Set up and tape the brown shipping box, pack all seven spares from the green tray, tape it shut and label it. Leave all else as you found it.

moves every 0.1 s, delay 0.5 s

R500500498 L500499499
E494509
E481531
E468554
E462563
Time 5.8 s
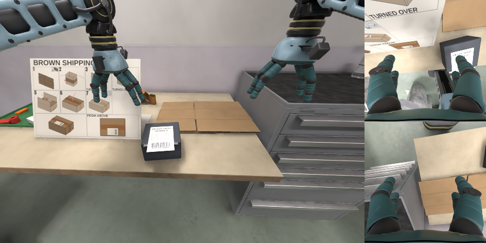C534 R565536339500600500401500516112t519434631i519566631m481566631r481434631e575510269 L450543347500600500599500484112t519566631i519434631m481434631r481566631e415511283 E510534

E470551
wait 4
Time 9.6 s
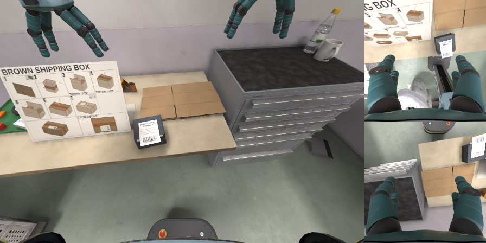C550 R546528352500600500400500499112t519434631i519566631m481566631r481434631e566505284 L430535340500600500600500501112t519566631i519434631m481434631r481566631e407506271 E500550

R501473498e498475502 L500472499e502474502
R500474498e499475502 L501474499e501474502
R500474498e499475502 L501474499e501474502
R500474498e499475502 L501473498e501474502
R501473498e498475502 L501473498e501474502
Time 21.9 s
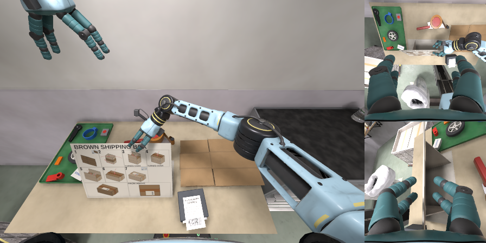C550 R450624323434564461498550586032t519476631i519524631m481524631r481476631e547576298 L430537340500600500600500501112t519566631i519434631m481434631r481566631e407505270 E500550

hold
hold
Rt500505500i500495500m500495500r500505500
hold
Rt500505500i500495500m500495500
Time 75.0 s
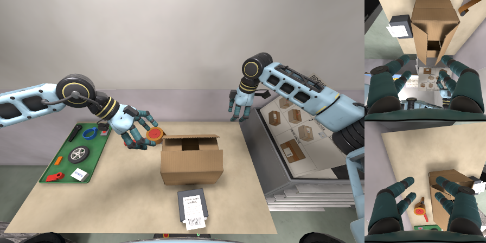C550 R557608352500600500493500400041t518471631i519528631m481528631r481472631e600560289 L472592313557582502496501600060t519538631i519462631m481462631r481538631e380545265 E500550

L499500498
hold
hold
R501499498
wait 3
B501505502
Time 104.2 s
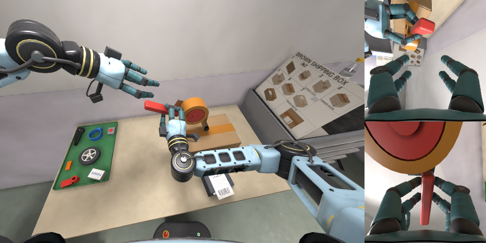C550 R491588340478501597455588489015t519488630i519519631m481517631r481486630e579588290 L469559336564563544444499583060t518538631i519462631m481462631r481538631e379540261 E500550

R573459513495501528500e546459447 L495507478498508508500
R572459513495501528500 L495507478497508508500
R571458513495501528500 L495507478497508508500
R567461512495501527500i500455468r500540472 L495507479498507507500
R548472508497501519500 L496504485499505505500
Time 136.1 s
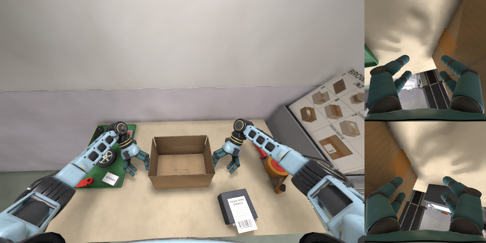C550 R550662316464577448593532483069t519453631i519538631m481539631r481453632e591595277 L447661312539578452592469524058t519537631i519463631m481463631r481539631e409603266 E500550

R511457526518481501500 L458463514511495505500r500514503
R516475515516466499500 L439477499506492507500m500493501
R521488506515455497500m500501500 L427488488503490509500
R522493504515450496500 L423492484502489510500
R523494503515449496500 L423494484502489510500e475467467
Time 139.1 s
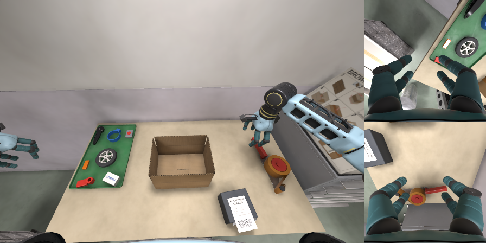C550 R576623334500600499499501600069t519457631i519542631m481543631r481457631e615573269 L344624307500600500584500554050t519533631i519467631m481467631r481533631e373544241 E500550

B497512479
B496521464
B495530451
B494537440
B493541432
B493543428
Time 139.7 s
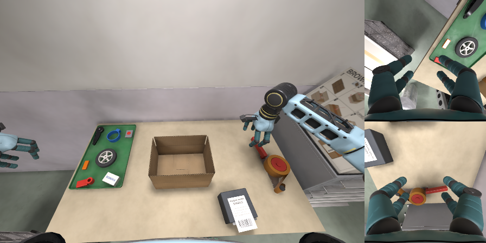C550 R576623334500600499499501600069t519457631i519542631m481543631r481457631e615573269 L344624307500600500584500554050t519533631i519467631m481467631r481533631e372544240 E500550

B493543428
B493542431
B494538437
B495532446
B496525458
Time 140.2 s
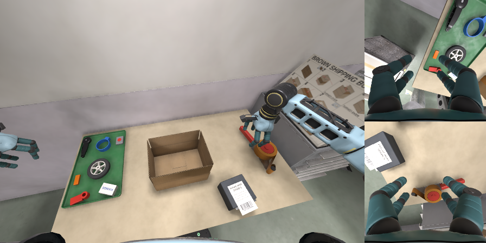C549 R576623334500600499499501600069t519457631i519542631m481543631r481457631e615573269 L344624307500600500584500554050t519533631i519467631m481467631r481533631e373544241 E500550

B497516472
B498507488
hold
hold
hold
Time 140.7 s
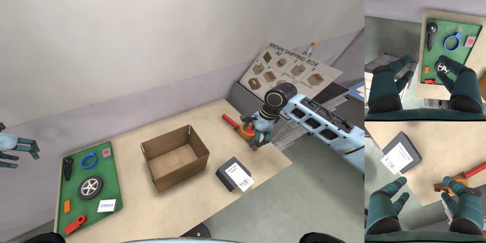C549 R576622334500600500499500600069t519457631i519542631m481543631r481457631e616573269 L344624308500600500584500554050t519533631i519467631m481467631r481533631e374545241 E500550

hold
hold
hold
hold
hold
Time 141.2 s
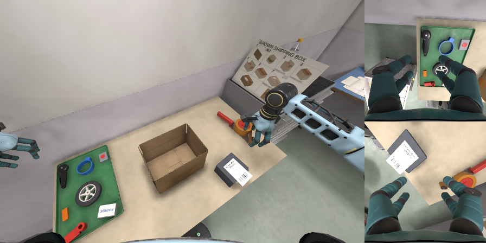C550 R576623334500600499499501600069t519457631i519542631m481543631r481457631e615573269 L344624307500600500584501554050t519533631i519467631m481467631r481533631e373544241 E500550

L502502498500480500500m500501500r500499500
L501506498500460500500t500494499i500508499m500508499r500491499
L501510498500446500500t500499500i500501500m500501500r500499500
L501510499501442500500t500492499i500513498m500512498r500488498
L501513498500441501500t500501500i500499500m500498500r500502500
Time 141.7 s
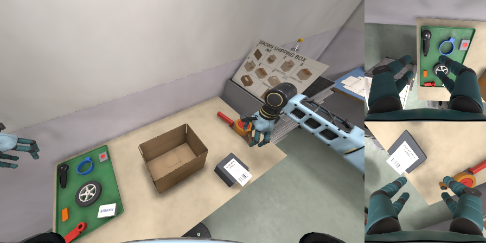C550 R576622334500600499499501600069t519457631i519542631m481543631r481457631e615573269 L344624307500600500584500554050t519533631i519467631m481467631r481533631e373544241 E500550

L501515499500441501500
L502517498500441500500
L501518498501441500500i500497501
L501520498500441500500
L501522498500441501500
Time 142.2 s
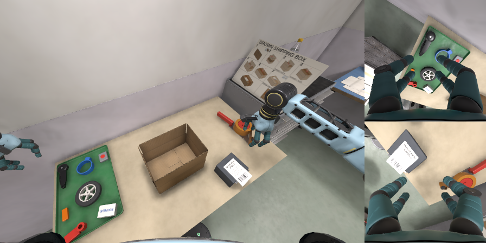C550 R576623334500600499499501600069t519457631i519542631m481543631r481457631e615573269 L344627307500600500544500590042t519530631i519471631m481471631r481529631e373546241 E500550

L502523498500440501500
L501524498500440501500
L502526499500441500500
L502527499500441500500
L502528499500441500500
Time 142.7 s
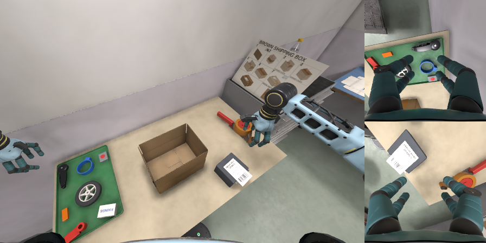C550 R576623334500600499499501600069t519457631i519542631m481543631r481457631e615573269 L344635307500600500458500591045t519531631i519469631m481469631r481531631e372555240 E500550

L501529499500442501500
L499530498500446503500
L497532496498453507500
L492535493495469514500
L488537491491485519500
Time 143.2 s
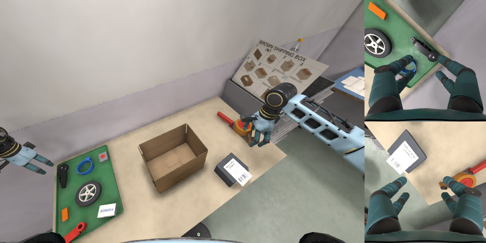C550 R576623334500600499499501600069t519457631i519542631m481543631r481457631e615573269 L344646307500600499403501524045t519531631i519469631m481469631r481531631e374567241 E500550

L488534491490495519500
L491529494492500516500
L495522496495501510500
L498516497
L500509497
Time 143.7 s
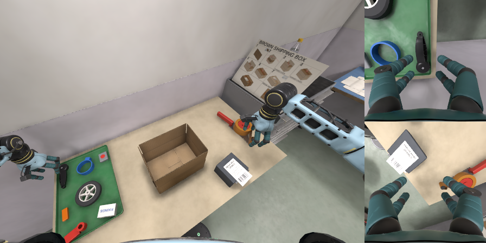C550 R576623334500600499499501600069t519457631i519542631m481543631r481457631e615573269 L343660306495600496413493452045t519531631i519469631m481469631r481531631e378577244 E500550

L502508496m500498501
L504507494i500497500
L507507491i500495501m500495502
L509506489i500493501m500493502
L511506488i500492502m500491503
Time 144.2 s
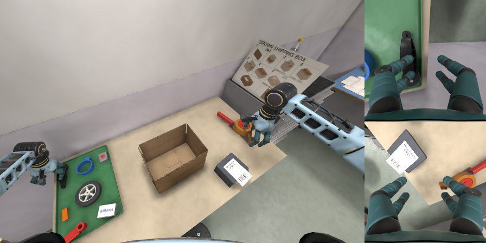C550 R576623334500600499499501600069t519457631i519542631m481543631r481457631e615573269 L338671304476596485418472450044t519531631i519470631m481471630r481531631e382585250 E500550

L512506488i500491502m500489503
L513506488i500490502m500488503
L512506488i500489502m500487502
L512506488i500488502m500486502
L512506488i500488502m500485502
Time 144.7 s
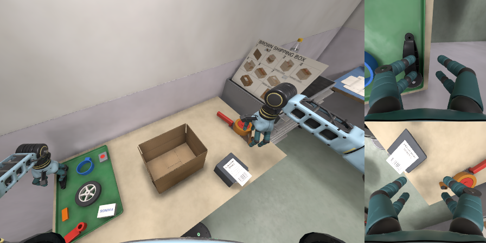C549 R576623334500600499499501600069t519457631i519542631m481543631r481457631e614573269 L340672303475596486419472450040t519531631i519474630m481475629r481531631e381585248 E500550

L513506488i500487502m500484502
L511507489i500487502m500484502
L509506491i500487502m500484502
L506504493m500484502
L503499496499501499500i500487502m500484502
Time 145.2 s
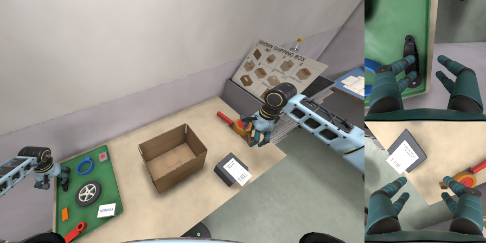C549 R576623334500600499499501600069t519457631i519542631m481543631r481457631e614573269 L345672299475596486419471449042t519531631i519473630m481474630r481531631e379582243 E500550

L503489504502501494500m500484501
L502478513505501489500
L502466523509500483500i500500499m500496499e495487499
L503462527512500480500i500508499m500508499
L503471521510500484500i500509498m500512499
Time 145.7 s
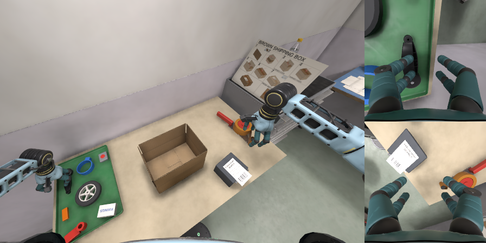C549 R576623334500600499499501600069t519457631i519542631m481543631r481457631e614573269 L349671297475596486419472449045t519531631i519469631m481470631r481531631e377579241 E500550

L502484511506501491500i500507499
hold
Li500502500m500503500
hold
L501499499500500500500
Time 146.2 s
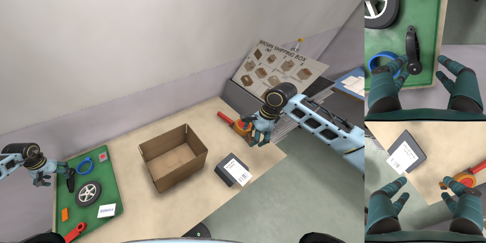C550 R576622334500600499499501600069t519457631i519542631m481543631r481457631e615573269 L351662302492600495415491448053t519531631i519461632m481459632r481531631e376573239 E500550

hold
hold
L499516506
L498533514
L499542514
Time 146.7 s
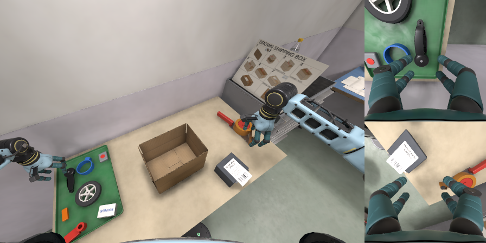C550 R576622334500600499499501600069t519457631i519542631m481543631r481457631e615573269 L351658306500600500414500448046t519531631i519468631m481469631r481531631e375572240 E500550

L501539509
L502526503
L503513500
L505503501
L507500502
L510500504
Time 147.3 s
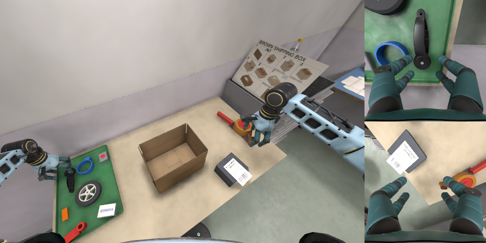C550 R576622334500600499499501600069t519457631i519542631m481543631r481457631e615573269 L350668310501600500415501448046t519531631i519468631m481469631r481531631e380582245 E500550

L510500505
L508499504
L504499501
L496499496
L490499492
